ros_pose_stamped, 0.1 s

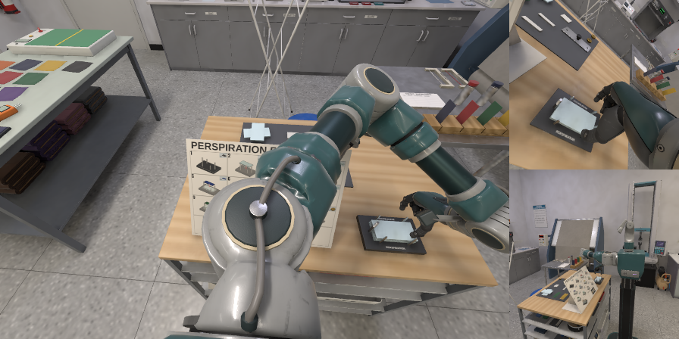R -344 -378 104, -1 0 -100, -1 -100 0, 43, tips 15 7 124, 15 87 125, 6 44 74, -10 40 66, -21 39 59. Base. Head -86 50. Camera 52 -82 641, 5 -64 -77, -100 -7 0
pose: {position: {x: -0.3443, y: -0.3780, z: 0.1039}, orientation: {x: 1.000, y: -0.005, z: -0.003, w: 0.002}}
gripper: {position: 0.0431}
thumb: {thumb_x: 0.0145, thumb_y: 0.0072, thumb_z: 0.1244}
index: {index_x: 0.0147, index_y: 0.0868, index_z: 0.1254}
middle: {middle_x: 0.0065, middle_y: 0.0437, middle_z: 0.0744}
ring: {ring_x: -0.0100, ring_y: 0.0399, ring_z: 0.0659}
little: {little_x: -0.0210, little_y: 0.0395, little_z: 0.0595}
base: {forward: 0.0000, left: 0.0000, turn_left: 0.000}
head: {pan: -1.498, tilt: 0.874}

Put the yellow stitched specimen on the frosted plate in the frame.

pose: {position: {x: -0.3433, y: -0.3809, z: 0.1063}, orientation: {x: 1.000, y: 0.013, z: -0.007, w: 0.006}}
gripper: {position: 0.0382}
thumb: {thumb_x: 0.0145, thumb_y: 0.0112, thumb_z: 0.1244}
index: {index_x: 0.0147, index_y: 0.0818, index_z: 0.1254}
middle: {middle_x: 0.0065, middle_y: 0.0438, middle_z: 0.0738}
ring: {ring_x: -0.0100, ring_y: 0.0399, ring_z: 0.0660}
little: {little_x: -0.0214, little_y: 0.0394, little_z: 0.0589}
base: {forward: -0.0001, left: 0.0000, turn_left: 0.000}
head: {pan: -1.496, tilt: 0.874}
